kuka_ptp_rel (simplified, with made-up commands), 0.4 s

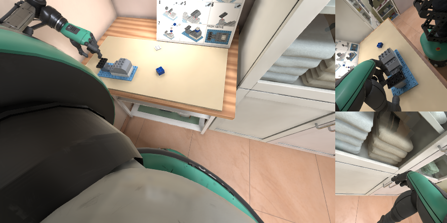R joints 97 80 -97 111 -121 58 -129, 527 -359 115, -1 0 -100, 99 -17 -1, 96, tips 15 -12 123, 21 106 124, 4 106 125, -13 107 122, -28 104 102. L joints -32 76 44 61 115 -98 -105, 298 631 91, 0 0 -100, -36 93 0, 34, tips 17 -14 112, 16 -82 115, 6 -43 82, -10 -40 66, -21 -39 59. Torso joints 236. Base. Camera 112 39 466, 33 30 -90, 56 -82 -8

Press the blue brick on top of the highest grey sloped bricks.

L: PTP_REL {A1 -0.03, A2 -0.07, A3 0.12, A4 0.10, A5 -0.08, A6 -0.03, A7 0.07}
L: GRIP(96.0)
L: SET_thumb({thumb_x -2.1, thumb_y 18.6, thumb_z 4.4})
L: SET_index({index_x 6.7, index_y -17.1, index_z 2.1})
L: SET_middle({middle_x 0.9, middle_y -54.0, middle_z 27.7})
